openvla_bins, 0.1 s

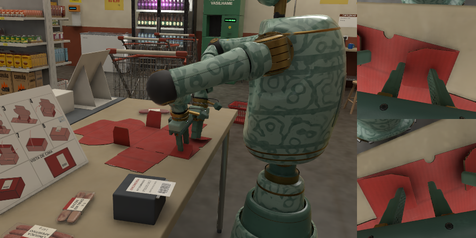R 73 68 1375, -14 99 6, -43 -1 -91, 40. L 19 97 1276, 10 86 50, -44 49 -75, 40. Base. Camera 502, 2 -96 -29

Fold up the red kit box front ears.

132 119 132 134 129 126 92 125 123 120 124 127 130 92 128 128 128
